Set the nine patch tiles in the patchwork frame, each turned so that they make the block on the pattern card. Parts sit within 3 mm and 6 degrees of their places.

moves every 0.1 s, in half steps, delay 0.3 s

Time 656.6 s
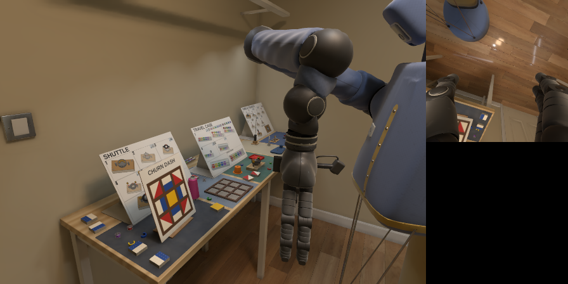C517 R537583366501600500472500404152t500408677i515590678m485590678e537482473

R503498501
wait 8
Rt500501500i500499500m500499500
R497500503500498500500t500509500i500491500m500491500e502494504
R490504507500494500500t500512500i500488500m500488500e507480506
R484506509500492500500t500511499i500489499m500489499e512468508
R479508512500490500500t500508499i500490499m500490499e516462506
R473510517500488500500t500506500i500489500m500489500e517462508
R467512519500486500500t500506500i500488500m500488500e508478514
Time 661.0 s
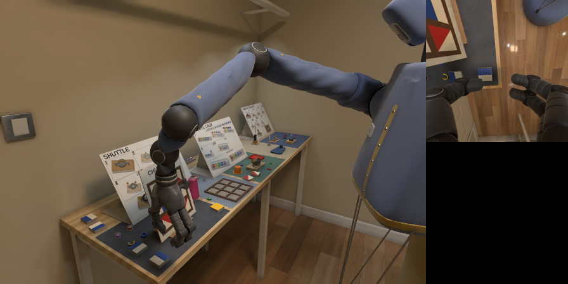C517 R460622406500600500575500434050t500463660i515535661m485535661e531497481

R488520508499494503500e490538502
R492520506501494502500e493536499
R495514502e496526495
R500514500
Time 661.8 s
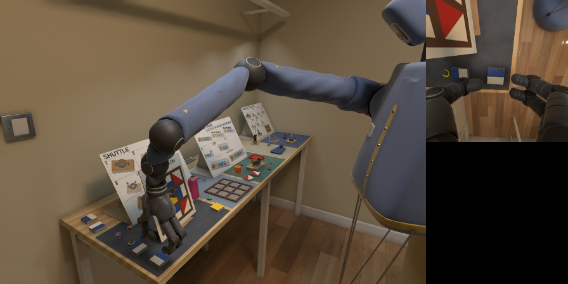C517 R454632409500600500581500442050t500463660i515535661m485535661e529507481

hold
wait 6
R504494500
hold
hold
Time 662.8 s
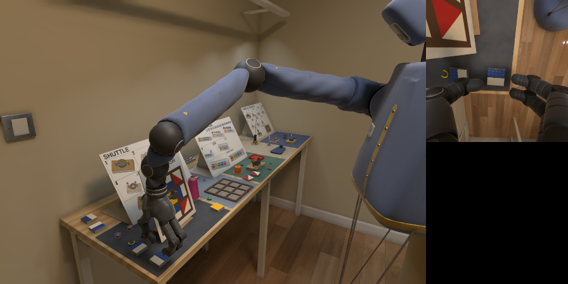C517 R453632409500600500581500442050t500463660i515535661m485535661e529507481

hold
R498510496
R493524494500502500500
R496534495
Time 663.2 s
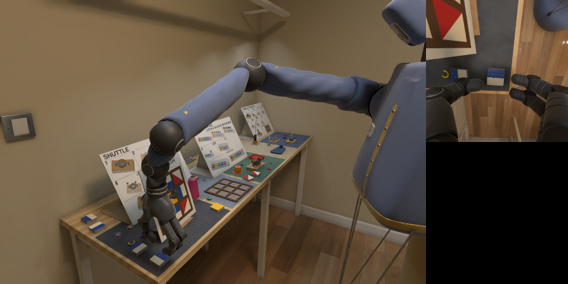C517 R454632409500600500581500442050t500463660i515535661m485535661e529507481

R499538498e495542498
R500532500e494546501
R503522501t500505499i500496499m500496499e495542502
R503512501i500495499m500495499e497524499
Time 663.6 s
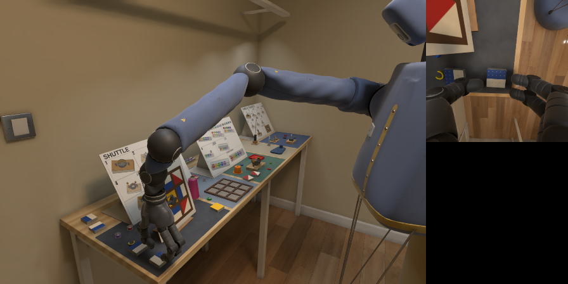C517 R452640408500600500581500441050t500463660i515535661m485535661e528513479

R503504501
Rt500504499i500494499m500494499
Rt500506500i500494500m500494500
Rt500503499i500499499m500499499
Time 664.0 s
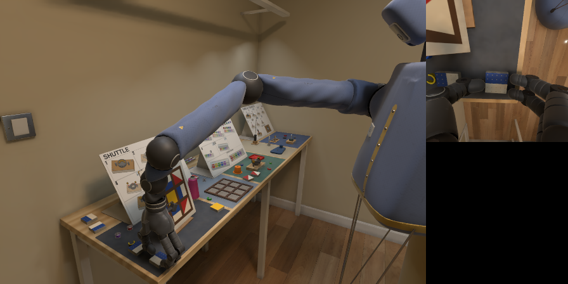C517 R452643408500600500581500441041t500467659i515531661m485531661e527518480

Rt500504499i500498499m500498499
R502496499
R506480499
R513462499
R531442501500496500500
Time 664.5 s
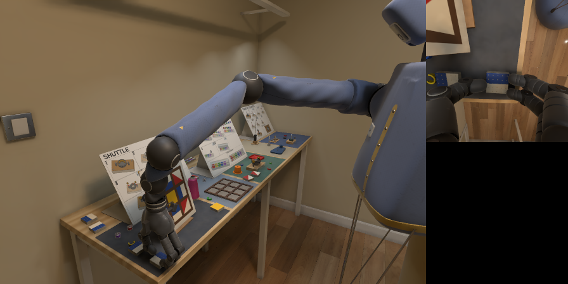C517 R453642408500600500581500441037t500470659i515529660m485529660e527517480

R553430507500490500500
R573428526500490500500
R586432549499492498500
R585444576
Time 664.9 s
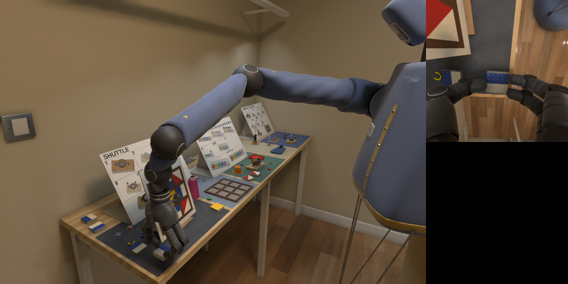C517 R459632409499600500583501444037t500470659i515529660m485529660e528508486

R576462595e520458616
R568474605
R564482612
R557488612
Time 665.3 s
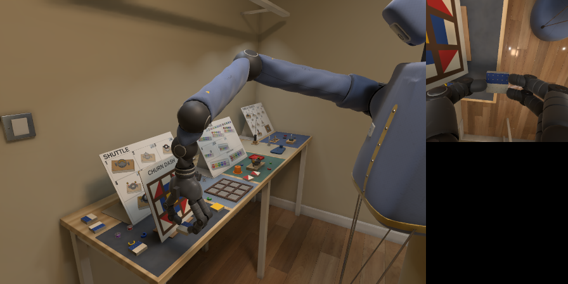C517 R476620424499600500585501447037t500470659i515529660m485529660e531495511

R556494615501502497500e535488611
R553496617501504497500e541488609
R550498616501504497500e544496607
R546502615e548502606
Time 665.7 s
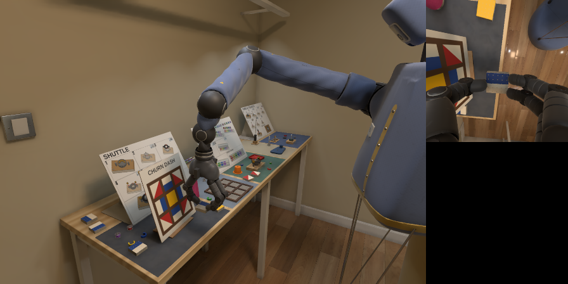C517 R489617449499600499585501447037t500470659i515529660m485529660e539491538

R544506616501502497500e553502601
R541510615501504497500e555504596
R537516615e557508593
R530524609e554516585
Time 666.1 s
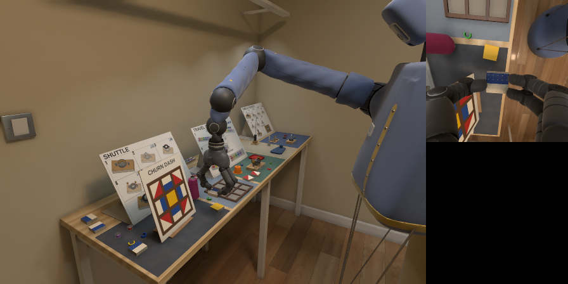C517 R499618476499600499583500445037t500470659i515529660m485529660e550489562

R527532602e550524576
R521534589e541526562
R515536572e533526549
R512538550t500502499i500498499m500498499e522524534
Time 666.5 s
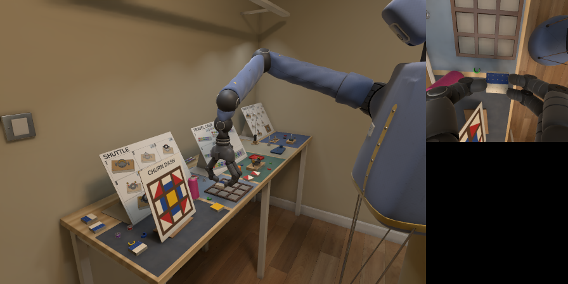C517 R506624501500600499583500444036t500471659i515529660m485529660e562492582

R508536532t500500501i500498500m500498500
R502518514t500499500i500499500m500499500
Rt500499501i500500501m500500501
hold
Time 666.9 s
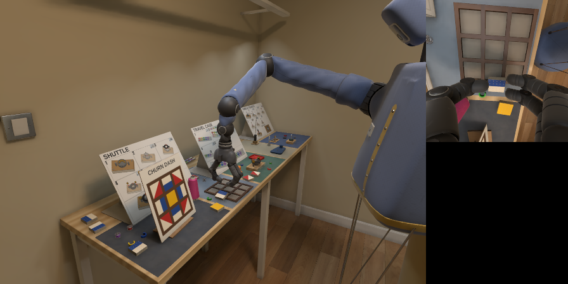C517 R508632513500600499583499444030t500474658i515526659m485526659e568497590

Rt500498500i500502500m500502500
R497498493505500498500t500491502i500509502m500509502
R492498486512500492500
R486500474519502485500i500507501m500507501
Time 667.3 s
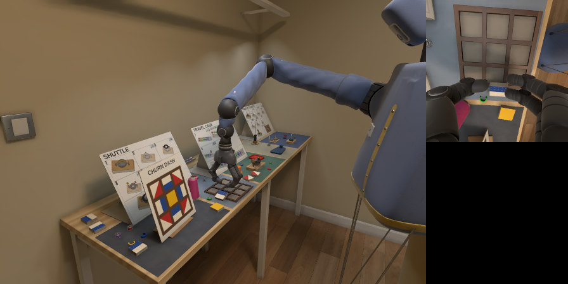C517 R508633514500600500583500444032t500472659i515526660m485526660e568498590

R482504466527502481500
R482508464529502481500t500499500
R481510469528502481500
R487512475524500485500e436504384
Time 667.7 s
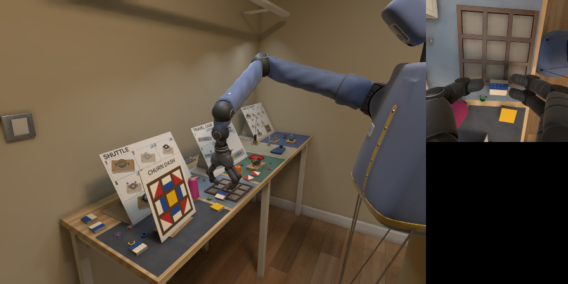C517 R505634510510599513582499443049t500464661i515535662m485535662e555496573

R491510480517500490500e456498408
R497504488511500495500e474500444
R500500496e490502478
hold
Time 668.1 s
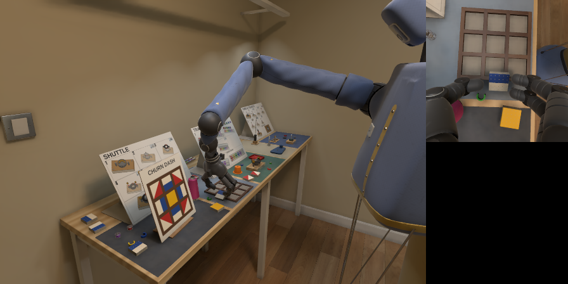C517 R502637504522593530582499442050t500464660i515536661m485536661e542496549

hold
hold
hold
hold
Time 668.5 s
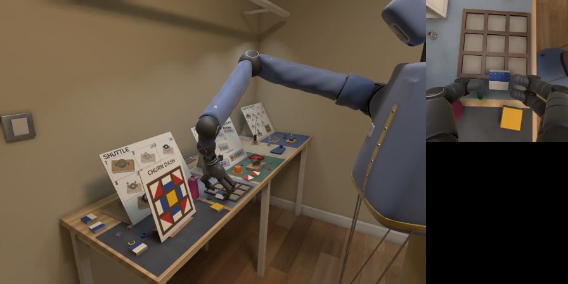C517 R502637504522593531582499442050t500464660i515536661m485536661e541495547

hold
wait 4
R506502493e496500491
R510508493e495496485
R509512496e496494486
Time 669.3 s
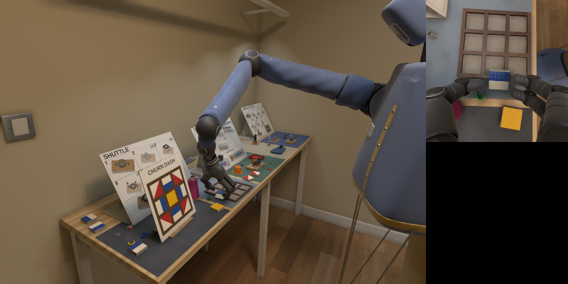C517 R502637504522593531582499442050t500464660i515536661m485536661e541495547

R505512502e497496488
R503508503e498500495
R503506501t500504498i500496498m500496498
R503502501t500505498i500495498m500495498
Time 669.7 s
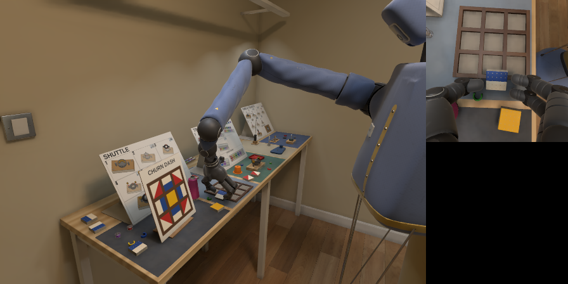C517 R504639504522592531582500442050t500464660i515536661m485536661e540493544

Ri500495499m500495499
R502498499t500503500i500495500m500495500
Rt500505500i500495500m500495500
Rt500501500i500501500m500501500
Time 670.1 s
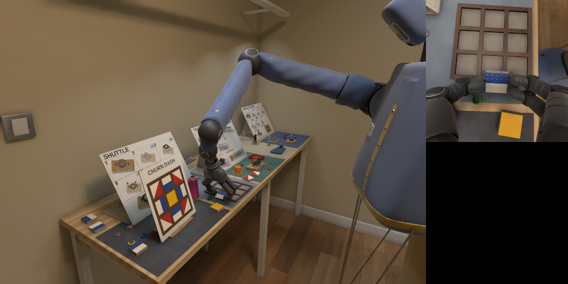C517 R504641505522593531582499442041t500468659i515531660m485531660e540494544

R501498497t500502499i500499500m500499500
Rt500503498i500498499m500498499
R503492497498500501500
R503488497495500502500t500503499
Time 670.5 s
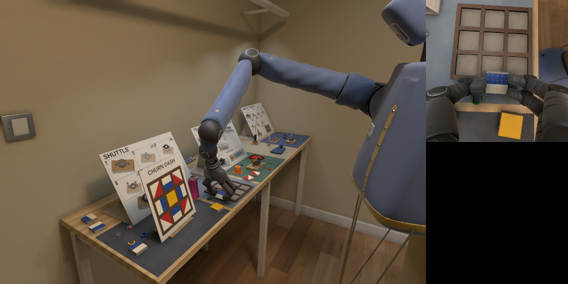C517 R504641505522593531582499442037t500470659i515529660m485529660e540494544

R504484505487500510500
R507484516479500516500
R512484527475498518500
R516490535473498519500
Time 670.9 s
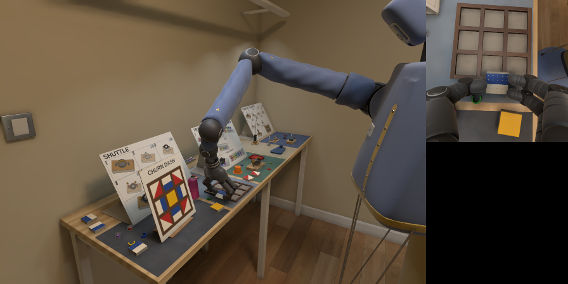C517 R504640504521594528582499442037t500470659i515529660m485529660e543492550

R515494533473500519500
R511498530476498515500e572514601
R507500521485498511500
R505500511492500506500
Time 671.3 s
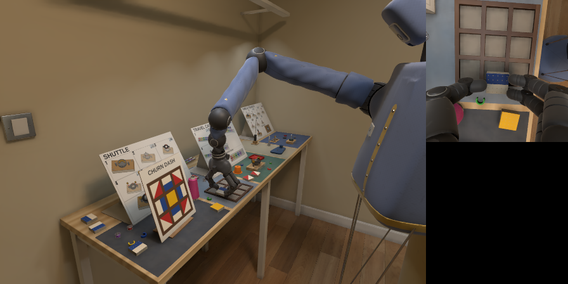C517 R506638511507599510582500443037t500470659i515529660m485529660e558492576

hold
hold
hold
hold
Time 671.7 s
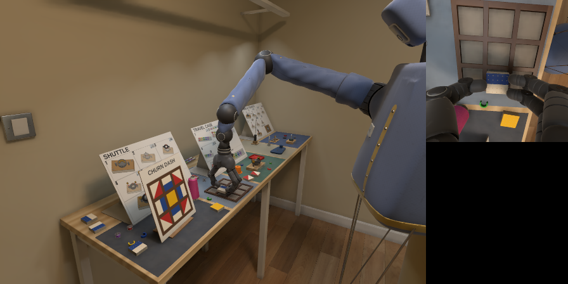C517 R507638515500600500583500444037t500470659i515529660m485529660e565493585

hold
hold
hold
hold
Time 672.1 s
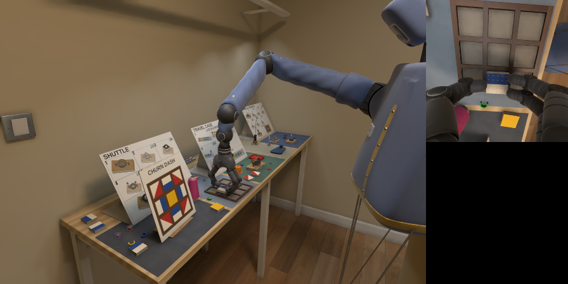C517 R507638515500600500583500444037t500470659i515529660m485529660e566493586

hold
R500500496
R499504494
R500508496
R499510498
R501510497
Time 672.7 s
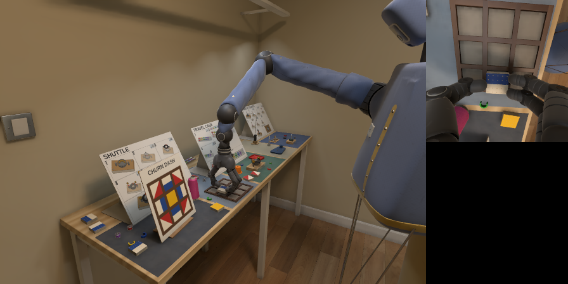C517 R507639515500600500583500444037t500470659i515529660m485529660e565494585

R501508497
R501504497
R501502497
hold
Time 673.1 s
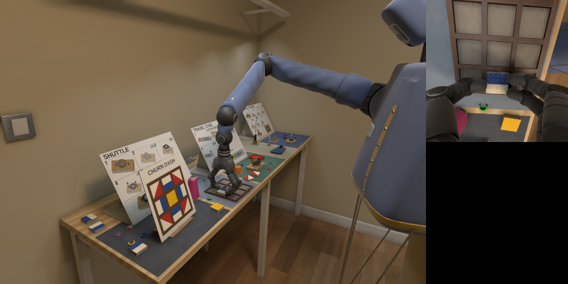C517 R507642515500600500583500444037t500470659i515529660m485529660e564496585

hold
hold
R501496497t500502500i500499500m500499500
R501494497t500501500i500499500m500499500
Rt500498500i500502500m500502500
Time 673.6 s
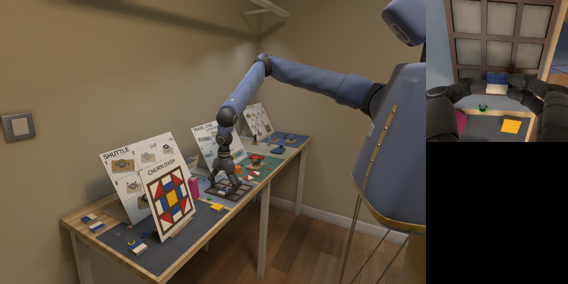C517 R507642515500600500583500444037t500470659i515529660m485529660e564496585

Rt500497500i500503500m500503500
Rt500496500
Ri500502500m500502500
R502494499
R501478497
